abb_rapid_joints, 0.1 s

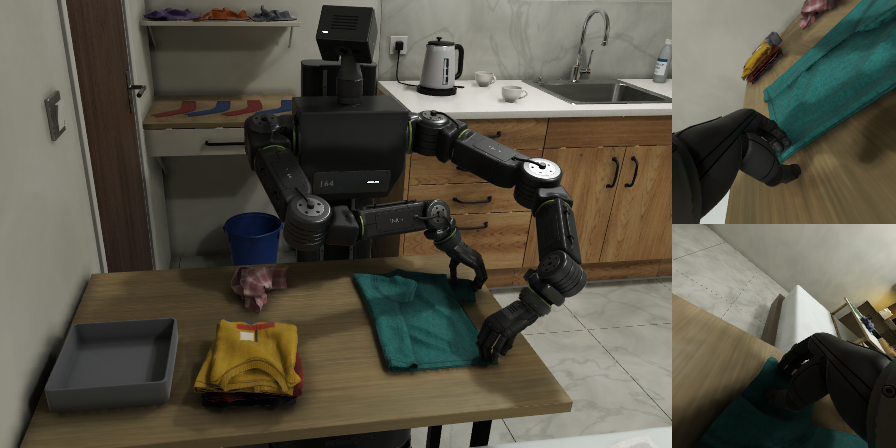R joints 71 -8 -96 96 48 -58 40, 325 245 774, 0 1 -100, 31 95 1, 29, tips 13 18 105, 17 60 105, 3 60 105, -10 60 102, -23 62 92. L joints 79 41 -95 62 130 -62 -79, 588 205 774, 1 -7 -100, -9 99 -7, 26, tips 13 -20 104, 18 -58 105, 3 -59 105, -10 -59 102, -23 -60 92. Torso joints 610. Base. Camera 1481 -286 1489, -89 16 -42, 17 99 2
T_ROB_R: MoveAbsJ [70.7,-7.5,-96.3,96.1,47.5,-58.1,39.7], vmax, fine, tool0;
T_ROB_R: g_MoveTo 29.1;
T_ROB_R: Set_thumb [12.6,18.3,104.6];
T_ROB_R: Set_index [17.3,59.8,105.3];
T_ROB_R: Set_middle [3.4,60.2,105.3];
T_ROB_R: Set_ring [-10.3,60.2,102.4];
T_ROB_R: Set_little [-23.3,62.1,91.9];
T_ROB_L: MoveAbsJ [78.7,41.0,-94.5,61.8,129.9,-61.5,-79.5], vmax, fine, tool0;
T_ROB_L: g_MoveTo 25.6;
T_ROB_L: Set_thumb [12.6,-20.3,104.4];
T_ROB_L: Set_index [17.7,-58.0,105.3];
T_ROB_L: Set_middle [3.1,-58.9,105.1];
T_ROB_L: Set_ring [-10.4,-58.6,102.1];
T_ROB_L: Set_little [-23.5,-59.9,92.1];
Set_torso [609.8];
Set_base [0.0,0.0,0.0];

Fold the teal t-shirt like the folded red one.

T_ROB_R: MoveAbsJ [69.6,-7.1,-95.7,96.5,46.9,-58.7,39.1], vmax, fine, tool0;
T_ROB_R: g_MoveTo 5.0;
T_ROB_R: Set_thumb [14.6,41.0,98.0];
T_ROB_R: Set_index [17.3,48.8,102.7];
T_ROB_R: Set_middle [3.4,54.2,103.7];
T_ROB_R: Set_ring [-10.3,55.1,102.4];
T_ROB_R: Set_little [-23.2,57.1,91.9];
T_ROB_L: MoveAbsJ [78.7,40.8,-94.5,61.7,129.8,-61.4,-79.4], vmax, fine, tool0;
T_ROB_L: g_MoveTo 10.5;
T_ROB_L: Set_thumb [14.1,-34.0,100.9];
T_ROB_L: Set_index [17.7,-50.8,103.9];
T_ROB_L: Set_middle [3.1,-54.8,104.1];
T_ROB_L: Set_ring [-10.4,-52.9,102.1];
T_ROB_L: Set_little [-23.5,-54.9,92.1];
Set_base [-0.1,0.0,0.0];
